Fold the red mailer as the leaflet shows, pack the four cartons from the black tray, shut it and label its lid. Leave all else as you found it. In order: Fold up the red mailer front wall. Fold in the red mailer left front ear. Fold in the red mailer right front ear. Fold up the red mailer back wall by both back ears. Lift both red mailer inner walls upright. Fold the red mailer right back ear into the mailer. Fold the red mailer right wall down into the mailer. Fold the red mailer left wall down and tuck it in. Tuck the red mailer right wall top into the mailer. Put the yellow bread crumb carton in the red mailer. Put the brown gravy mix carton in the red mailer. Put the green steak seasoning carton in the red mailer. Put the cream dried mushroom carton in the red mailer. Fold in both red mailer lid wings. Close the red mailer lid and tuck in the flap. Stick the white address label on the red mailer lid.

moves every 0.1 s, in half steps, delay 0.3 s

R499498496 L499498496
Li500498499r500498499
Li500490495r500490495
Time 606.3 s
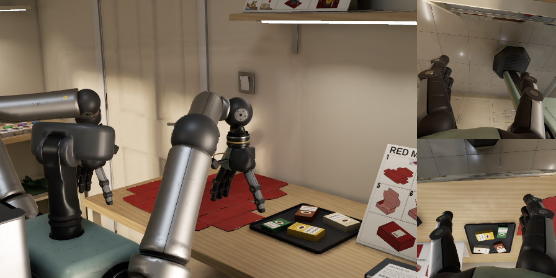C514 R515625599500600500431500573126t500425645i523574647m500574647r477574647e491565525 L413632639500600500569500428126t500576645i523426647m500426647r477426647e351562595

Li500486493r500486493
Li500480489r500480489
Li500485491r500485491
Li500487491r500487491
Li500491493r500491493
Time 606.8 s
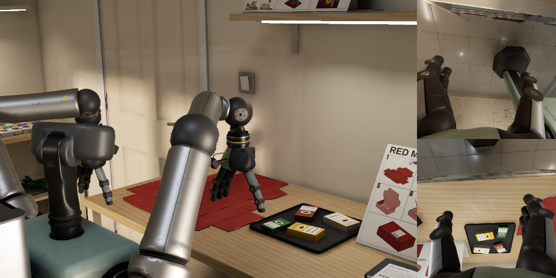C514 R515625599500600500431500573126t500425645i523574647m500574647r477574647e491565525 L413632639500600500569500428126t500576645i523409638m500426647r477409638e351562595

hold
hold
Ri500503499r500503499
Ri500511495r500511495
Ri500517491r500517491
Ri500521487r500521487
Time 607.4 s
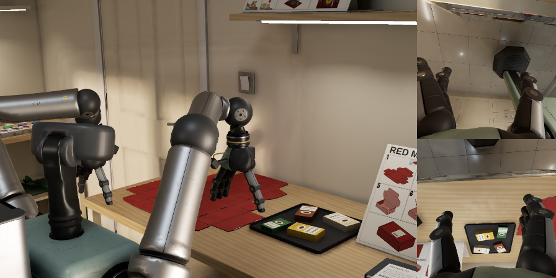C514 R515625599500600500431500573126t500425645i523574647m500574647r477574647e491565525 L413632639500600500569500428126t500576645i523398630m500426647r477398630e351562595

Ri500517489r500517489
Ri500511492r500511492
Ri500507494r500507494
hold
hold
